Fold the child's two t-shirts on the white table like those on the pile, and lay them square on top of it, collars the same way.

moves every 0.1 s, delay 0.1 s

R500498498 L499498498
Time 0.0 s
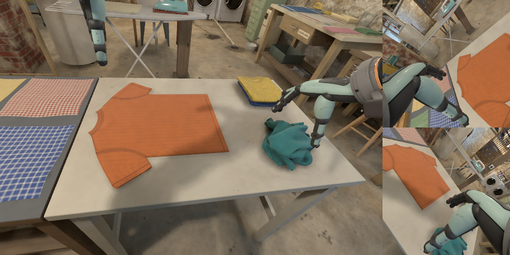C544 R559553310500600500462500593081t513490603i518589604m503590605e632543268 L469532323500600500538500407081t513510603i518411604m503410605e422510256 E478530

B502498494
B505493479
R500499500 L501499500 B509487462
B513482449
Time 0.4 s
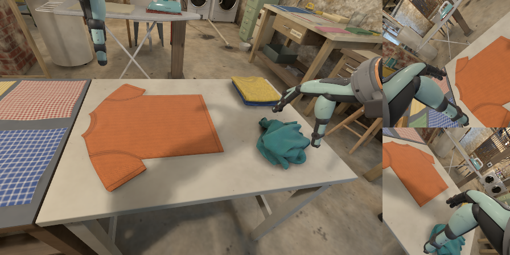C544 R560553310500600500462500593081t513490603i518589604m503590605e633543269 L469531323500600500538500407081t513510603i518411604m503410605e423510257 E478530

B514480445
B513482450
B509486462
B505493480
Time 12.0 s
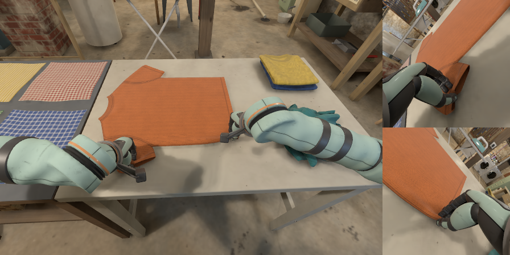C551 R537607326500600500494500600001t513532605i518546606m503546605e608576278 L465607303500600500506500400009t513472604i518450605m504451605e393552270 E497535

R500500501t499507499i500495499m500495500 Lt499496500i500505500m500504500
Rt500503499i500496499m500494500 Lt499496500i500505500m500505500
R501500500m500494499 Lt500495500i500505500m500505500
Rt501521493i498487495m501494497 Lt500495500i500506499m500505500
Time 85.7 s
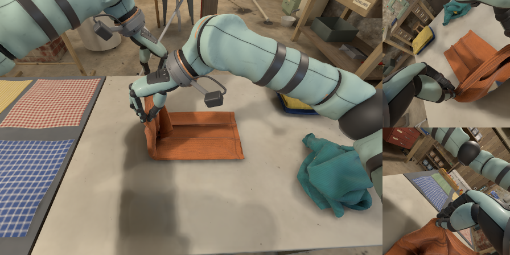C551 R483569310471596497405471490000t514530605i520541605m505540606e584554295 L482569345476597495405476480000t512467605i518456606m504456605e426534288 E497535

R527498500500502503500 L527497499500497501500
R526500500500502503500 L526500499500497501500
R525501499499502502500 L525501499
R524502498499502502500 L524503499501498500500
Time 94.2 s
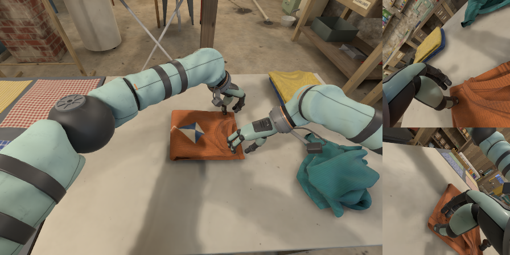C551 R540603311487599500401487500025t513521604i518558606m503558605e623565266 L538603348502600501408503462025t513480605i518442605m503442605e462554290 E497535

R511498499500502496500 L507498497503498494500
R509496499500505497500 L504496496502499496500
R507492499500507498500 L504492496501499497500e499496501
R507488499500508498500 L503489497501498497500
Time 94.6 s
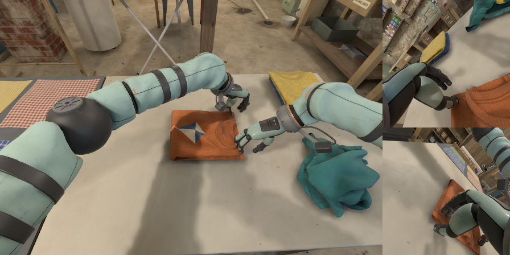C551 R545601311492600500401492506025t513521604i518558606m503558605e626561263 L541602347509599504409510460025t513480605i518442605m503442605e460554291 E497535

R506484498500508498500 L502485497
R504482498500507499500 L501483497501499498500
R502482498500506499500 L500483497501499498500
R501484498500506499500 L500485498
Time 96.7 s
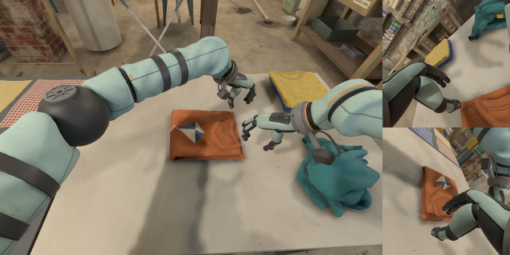C551 R546592310495600503422495562040t513513604i518566606m503566605e630548258 L542594347508600503407509465040t512487604i518434605m503434605e461550291 E497535

R496499498500515500500 L497498498500503501500
R495499498499515500500 L497498499499503502500
R494499498500515500500 L497499499499502502500
R495499498500515500500 L497499498500502501500
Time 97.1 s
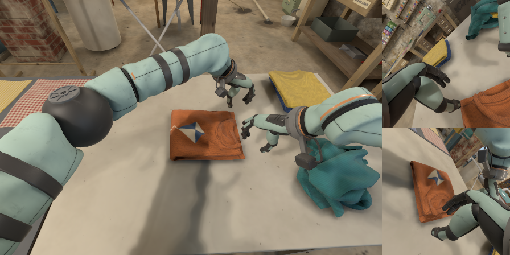C551 R544592310497600504438495579040t513513604i518566606m503566605e628549261 L541594347506600502405506469040t512487604i518434605m503434605e463550290 E497535

R495499498500515500500 L496499498500503501500
R494499498500515500500 L496499498499503502500
R494499499500515500500 L497499498499502502500
R494498499500514500500 L497499498500502502500
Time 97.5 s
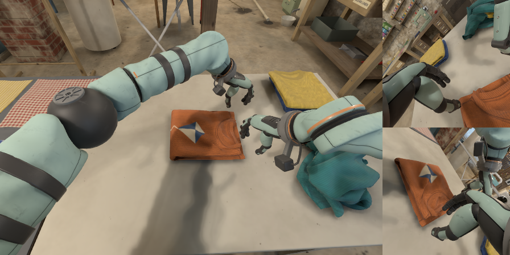C551 R542593310498600504458495591040t513513604i518566606m503566605e624552267 L540594347503600501404503473040t512487604i518434605m503434605e465550290 E497535

R494498498501514500500 L496500498500502501500
R494499498501514500500 L496500498500502501500
R494500498500513500500 L497499498500503502500
R494500499500513500500 L497499498500503502500
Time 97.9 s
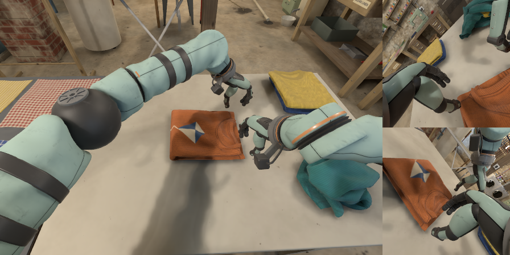C551 R540593310498600506478494597040t513513604i518566606m503566605e619553273 L539595347501600500403501476040t512487604i518434605m503434605e467550289 E497535

R494502498501513500500 L497502498499503503500
R494506498502512499500 L496504498499503503500
R493509498502511499500 L497506497500504503500
R492510499502511500500 L497507497500504504500
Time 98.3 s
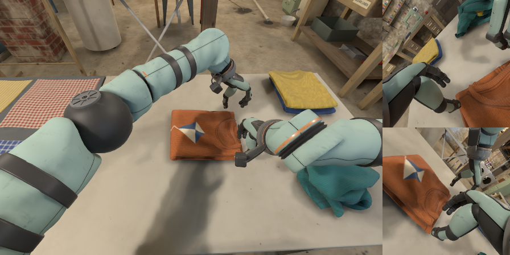C551 R538596310500600507497493600040t513513604i518566606m503566605e612555280 L538597348497600499402497481040t512487604i518434605m503434605e473550287 E497535

R493511499502510500500 L497505497
R494510498502509500500 L497503496500501502500
R495505498
R497500499501502500500
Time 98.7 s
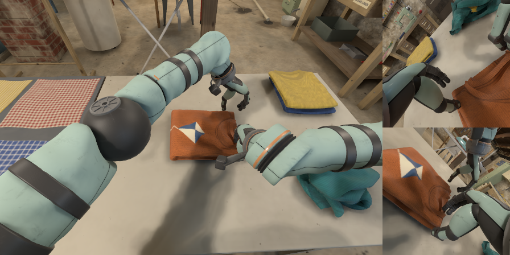C551 R536601309501599510511490599040t513513604i518566606m503566605e607558284 L537600348493600499402493484040t512487604i518434605m503434605e480550284 E497535

R499498499 L498498496
hold
hold
hold
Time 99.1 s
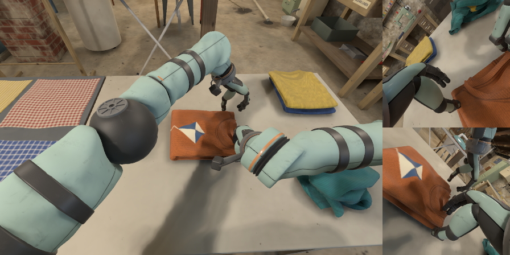C551 R535601310501599511512489599040t513513604i518566606m503566605e607558284 L537600348493600499402493484040t512487604i518434605m503434605e481550284 E497535

hold
R500500499 L497501496500495499500
R500503499 L497505495500491499500
R499505500 L495508495500488499500
R499506500 L496508496501487498500
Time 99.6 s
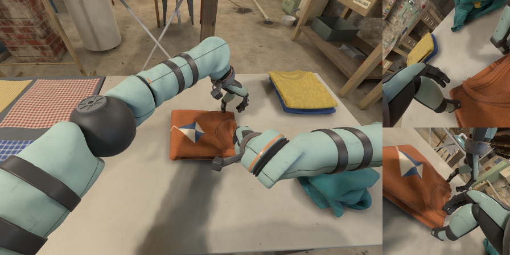C551 R536602310501599510512489599040t513513604i518566606m503566605e607560283 L537602347494600498404493473040t512487604i518434605m503434605e469553288 E497535

R500507499 L498508497501491498500
R499508498 L499509497500496499500
R499507498 L499508498
R499506499 L499506498
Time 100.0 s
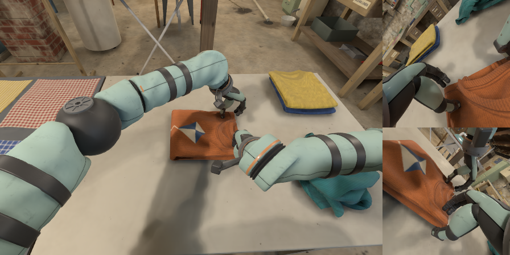C551 R536606310501599511512489599040t513513604i518566606m503566605e607563283 L537607347495600498407495464040t512487604i518434605m503434605e465555289 E497535

R499503499 L498503498
R499501499 Lt501500500
R499501500499500500500i500499500
L499502499
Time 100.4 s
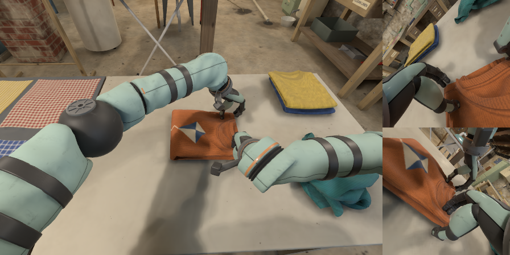C551 R536607311501599510512490599040t513513604i518566606m503566605e607563283 L537607347495600498407495464039t512486604i518434605m503434605e465555290 E497535

Lt502501500
R499501499m500500501
Rt500501500i500498500 Lt502500501i500501500m500501500
R499501500t500505500i500495500m500496501 Lt501496501i500505500m500505500
R499501501i500494500m500495500 L497502498
R499501502m500495500 L496502498t501495500i500505500m500505500
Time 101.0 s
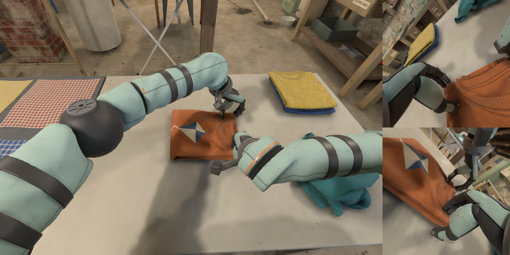C551 R536607311501599510512490599037t513515604i518564606m503564605e607563283 L537607347495600498407495464036t512486605i518437605m503437605e465555290 E497535

R499501502t500504500i500494500m500495500 L496502498t501495500i500504500m500505500
R500501502t500504500i500494500m500495500 L496502498i500504500m500505500
R500501502t500504500i500494500m500496500 L497502498t501496500i500504500m500505500
R499501501498500500500t500504500i500493500m500496501 L497502498t501496500i500504500m500505500
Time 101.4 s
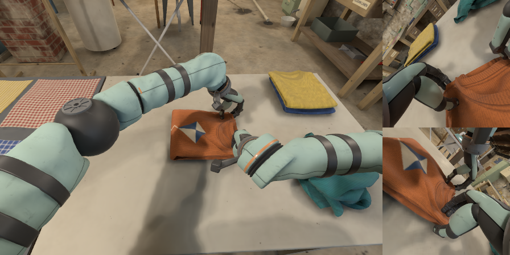C551 R536607312501599511512489599027t513520604i518559606m503559605e608563283 L535607346495600498407495464026t512481604i518442605m504443605e463555290 E497535

R499501501t500504500i500493500m500496501 L496502498t501496500i500504500m500505500
R500501502t500504500i500492499m500496500 L496502498t501496500i500504500m500505500
R500501502t500505500i500491499m500495500 L496502498t501496500i500505500m500505500
R499502502t500505500i500492499m500495500 L497502498t501496500i500505500m500506500
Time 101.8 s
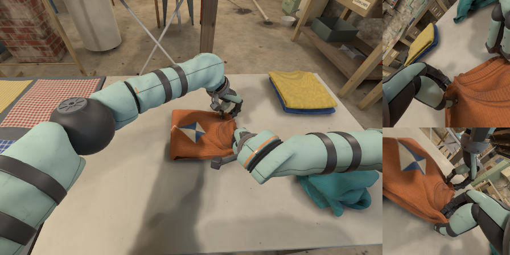C551 R536607313501600510512490599019t513523605i518553606m503554605e608563283 L534607346495600498407495464017t512477604i518447605m503448606e461555291 E497535

R499502502t500506499i500498499m500496500 L497502498i500505500m500506499e497499501
R500502501t500507499m500495500 L496502498t501496500i500505500m500506499
R500502501 L496502498i500506500m500506499
R499501501t501506500m500496501 Lt501496501i499506500m500506500
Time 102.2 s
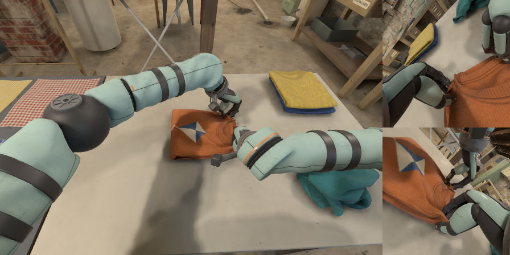C551 R536607314501600510512490599012t512526605i518551605m503550605e608563283 L533606345495600498407495464008t511473604i518452606m503453606e459554291 E497535

R499501500499500500500t501506500m500501500 Lt501496500i499507499m500506499
Rt501507499 Lt501495500i500508498m500507499
Rt501505499i500499500m500498500 L498503499t502496499i500505498m500504498
Rt502511496i500494498m501495499 Lt503488497i499509497m501506497
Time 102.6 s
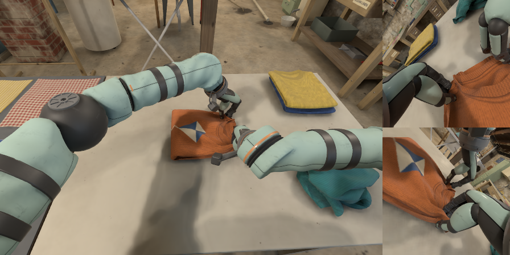C551 R536607315501600509512491599009t512529605i518551605m503550605e608563283 L533606345495600498407495464004t511473605i518456606m503456607e459554291 E497535

Rt503517493i499490496m501493498 Lt503480493i498513494m501508495
Rt503520492i499488496m501493498 Lt504478492i498515493m501509495
Rm500494498
hold
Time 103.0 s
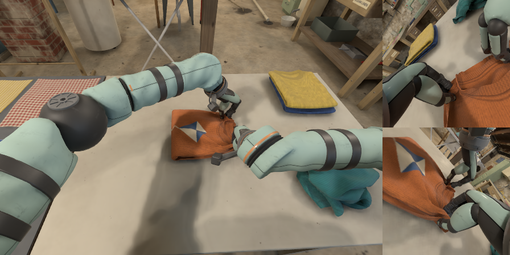C551 R536607315501600509512491599003t512532604i517547604m504547605e608563283 L533606345495600498407495464002t511471605i517458605m504456606e459554291 E497535

hold
Rm500494497 Li499514494
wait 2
R498497500499500499500 L497498499500500499500
R497492499499500498500 L496494499500500497500m500510495
R497488499499500498500m501494498 L495490499501500496500
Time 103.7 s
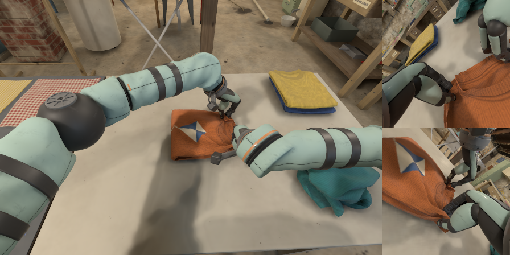C551 R536605314503600508512492599002t512532604i517547604m503547604e606561283 L533605345497600498407497464002t511471605i519458605m503456606e456553291 E497535

R496485498499500497500 L495486498501500496500
R496484497499500497500 L496483498501500495500t504478492
R496484498499500497500 L496483498501500495500
R496485499499500497500 L495485498500500495500i498514494
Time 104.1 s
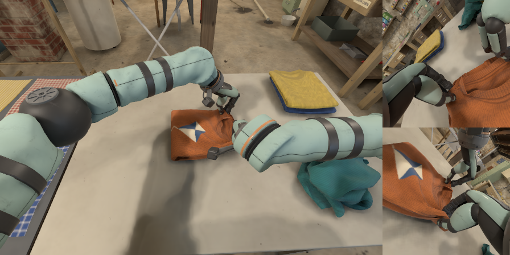C551 R535599314507600507511493599002t512532604i517547604m504546605e604556286 L531599345504600500407503464001t511472605i519458605m501457606e451552292 E497535

R496486498499500497500 L496486498500500495500
R496487498500500497500 L497487498501500496500
R497488498500500498500 L496489499501500497500t505477491
R498492499 L497493499500500498500i500514494
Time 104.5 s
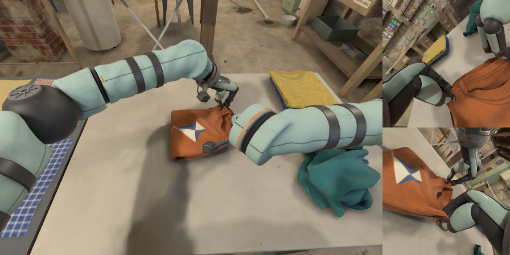C551 R534594313510599506511493599002t513532604i517547605m504546605e601551288 L530594345510600501407509464001t510472605i516459605m501457606e447551292 E497535

L499497498
R499499499
hold
Lm503510495
hold
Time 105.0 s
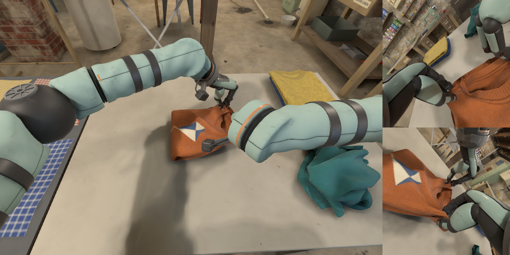C551 R534594314511599506511493599002t513532604i517547605m504546605e601550288 L530594344510599500407510464001t511472605i519460605m501458606e446551292 E497535

L500499499t503476491
hold
hold
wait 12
R496491498499500498500 L496491499500500498500
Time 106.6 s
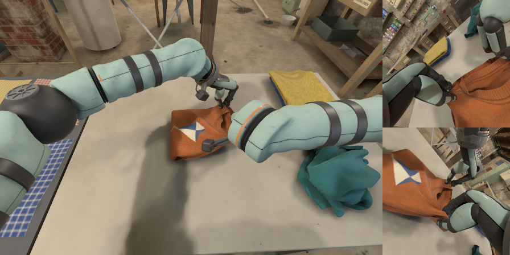C551 R534594314510599506511493599002t513532604i517547605m504546605e601550288 L530594345510599500407510464001t511472605i519460605m501458606e447551292 E497535

R492484498499500497500 L493484498500499497500
R489481498499499496500 L490481498501499496500
R489481498499499496500 L490481498501499496500
R489481498499499496500 L490482498500499496500
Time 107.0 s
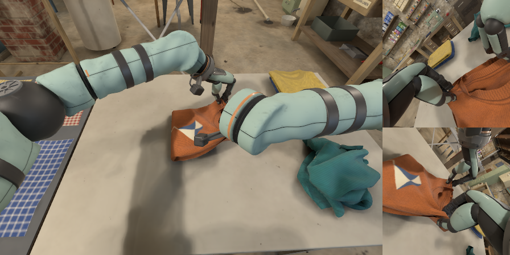C551 R530587313516599504510494599002t513532604i517547605m504546605e596542291 L527587344516599501408515463001t511472605i519460605m501458606e441549292 E497535

R489481498499499496500t502518492 L489481498500499496500
R489481498499500496500 L488481498500499496500
R488481498499499496500i500490496 L488481498500499496500e486494498
R487481498499499496500e483478502 L486481498500499495500
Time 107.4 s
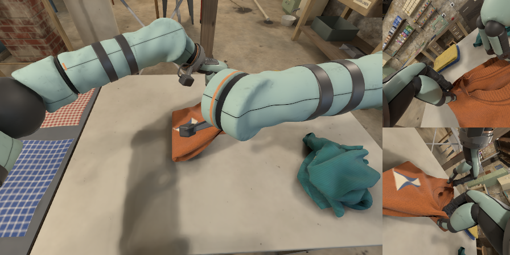C551 R526579313522598503508495600002t513532604i517548605m504546605e588533293 L523579344521598502410521461001t511472605i519460605m501458606e434546291 E497535

R486481498499498496500 L485481498501498495500
R484480497500498496500 L483481497501497496500
R482481497500497496500 L482482497500497496500
R481481497501497496500 L480481498500498496500
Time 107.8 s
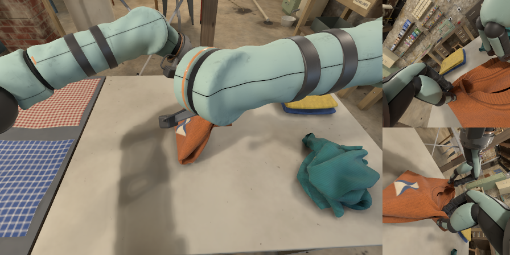C551 R519571313528596503505496600002t513532604i518547605m504546605e580523294 L516572344528596504413527458001t511472605i519459605m501458606e425544289 E497535

R481482497501497496500e479479498 L479481498500497496500
R481482497501497496500e479482498 L479482498501497496500
R483481498501496496500 L479482497501497496500
R488482499500496496500 L481482497501496496500
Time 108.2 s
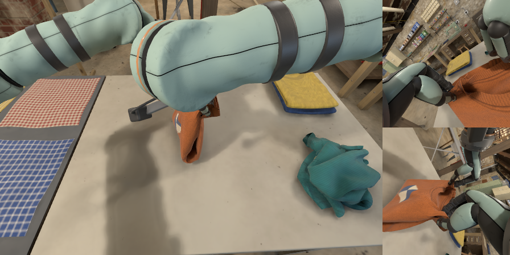C551 R511564312534594506499494600002t513532604i518548605m504546605e570515292 L507564343534594506417533455001t511472605i519459605m501458606e416542286 E497535

R493484500501495497500 L484483497501495496500
R497483501502492498500 L486483497501493497500
R501483502502490498500 L487483496501490497500
R503483502502489498500 L489483496502488498500
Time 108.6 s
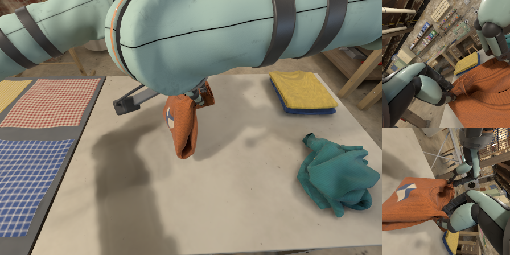C551 R509557313537592512488493599002t513532604i518548605m504546605e570513291 L500557343538592512425538446001t511472605i519459605m501458606e409539281 E497535

R504483503502488498500 L489483496502487498500
R505484503502488498500 L490483496502487498500
R506485503503488498500e512519505 L490485497502488498500
R506486504503488498500 L491486497502488498500
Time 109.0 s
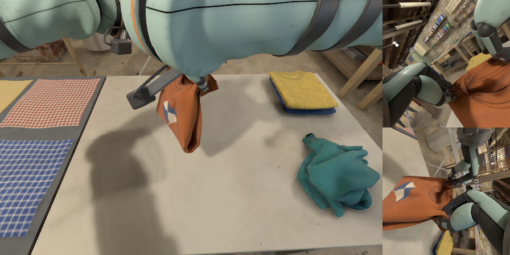C551 R511550315537590522470490595002t514532604i518548605m504546605e576518293 L495550342537590522438542434001t511472605i519460605m501458606e403532277 E497535

R506487504502488498500 L492487497501488499500
R506488504502488498500 L493488496501487499500
R505490504502488498500 L494490496502487498500
R504492504502488499500 L495492496502488499500e500491497
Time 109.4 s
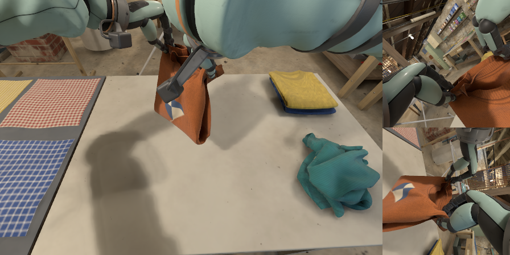C551 R513546318534589531452488587002t514533604i518548605m504546605e581525294 L491546341535589531452545425000t511472605i519460605m501458606e401528274 E497535

R503493505501489500500t501518493 L495493496501488500500e502490498
R504494505501489501500 L495493496501487500500e503494500
R504494505501489501500 L496493496501487500500
R503494506501489501500 L496494496500488501500
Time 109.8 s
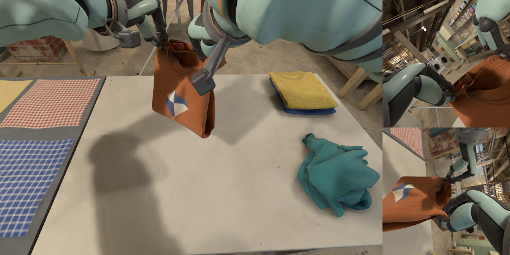C551 R514543321528588538438487577002t515533604i518548605m504546605e584535295 L489543340528588539468547418000t510472605i519460605m501458606e401524273 E497535

R503494507501489501500m500494497 L497494495500488501500
R503495507502490501500e501527502 L497494495501488500500
R504495507502490501500e499526501 L497494495501489500500
R503495507501490501500e498523501 L497495496501489501500
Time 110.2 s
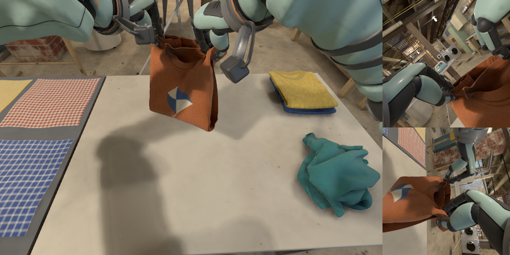C551 R515541325520588543426484566002t515533604i518548605m504546605e585545295 L487541339520588544483547414000t510472605i519460605m501458606e403520273 E497535

R502495507501490500500e499519500 L497495495501489501500
R502496507501490500500e499518500 L498496495500489500500
R502496507501490501500 L498495495500489500500
R502497507501491501500 L499497495501489501500
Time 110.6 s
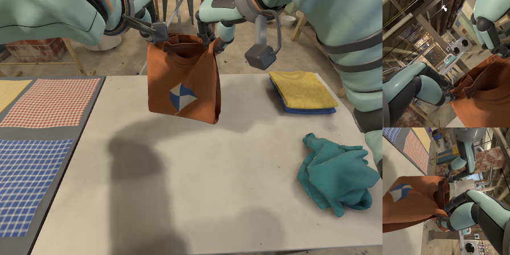C551 R516540329512588546417483553001t515533604i518549605m504546605e585552295 L485540337512587547497548412000t510471605i519460605m501458606e407516274 E497535

R502496508501492501500 L499497495501490501500
R502497508501492501500 L499497495501490500500
R502497507501491500500 L500497496500491500500
R502498507501492500500 L500497496500491501500
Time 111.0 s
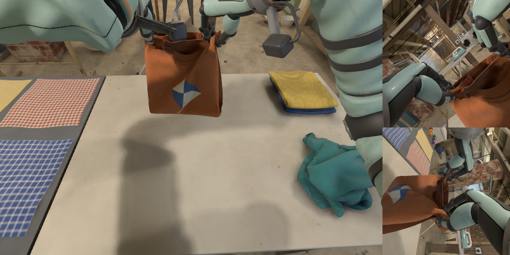C551 R516539333505587548411482542001t515534604i518549605m504546605e585557295 L485539336505587549510549413000t510471605i519460605m501458606e412513276 E497535

R501498507502492501500 L500498495500491501500
R501498507502492501500 L501498495501491500500
R501498506501494501500 L501498496501492500500
R501498503500496500500 L500498497
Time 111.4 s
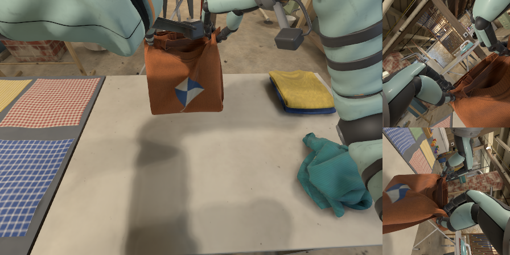C551 R517539337498587550407480531001t516534604i518549605m504546605e583560295 L485539335498587550521549416000t510471605i519460605m501458606e417509276 E497535

hold
hold
hold
hold
